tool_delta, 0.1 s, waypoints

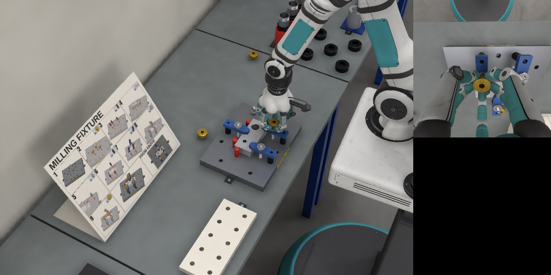R 179 1395 1250, 0 100 0, -99 0 -10, 27, tips 0 -22 146, 21 -5 146, 12 17 146, -12 17 145, -21 -7 146. Base. Camera 1497, -2 76 65, 100 2 0

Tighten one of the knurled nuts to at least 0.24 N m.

R500499498500500576485t500519489i472508481m484477482r514479484l527509482 B500500500
